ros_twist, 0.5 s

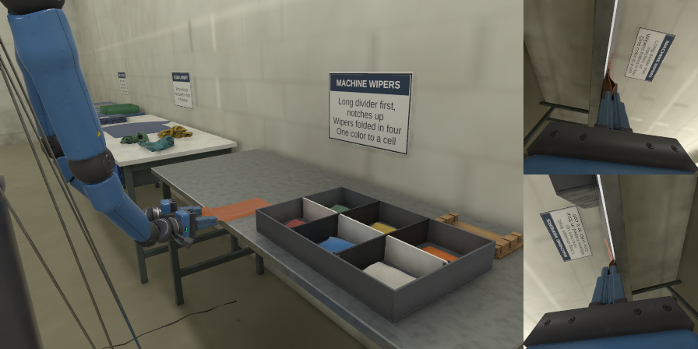R 476 0 14, 99 13 -11, -11 0 -99, 3. L 463 100 19, 98 -18 -5, 5 0 100, 2. Base. Camera 59 -1094 512, 47 84 -29, 87 -50 -5

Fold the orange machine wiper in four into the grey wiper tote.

right_twist: {linear: {x: -0.006, y: 0.003, z: -0.014}, angular: {x: 0.00, y: 0.00, z: 0.00}}
right_gripper: {position: 0.000}
left_twist: {linear: {x: 0.000, y: 0.000, z: 0.000}, angular: {x: 0.00, y: 0.00, z: 0.00}}
left_gripper: {position: 0.000}
cmd_vel: {linear: {x: 0.000, y: 0.000}, angular: {z: 0.000}}
